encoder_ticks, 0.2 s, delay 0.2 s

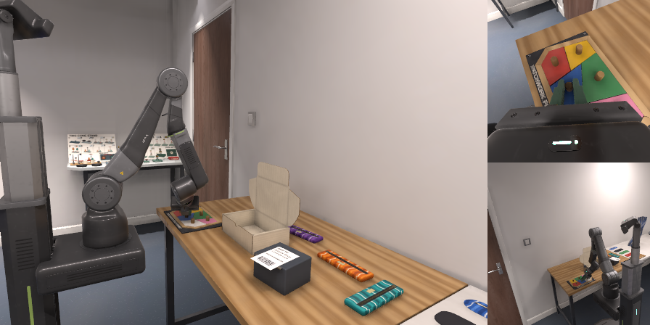R joints 8 39 118 82 46 31, 383 107 832, 27 69 -68, 93 -36 0, 16. Torso joints 414. Base. Camera 22 -1052 1250, 48 86 -16, 88 -48 2
2136,2491,3392,2977,2575,2403,16,414,0,0,2048

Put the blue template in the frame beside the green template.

2136,2482,3393,2970,2576,2414,33,414,0,0,2048
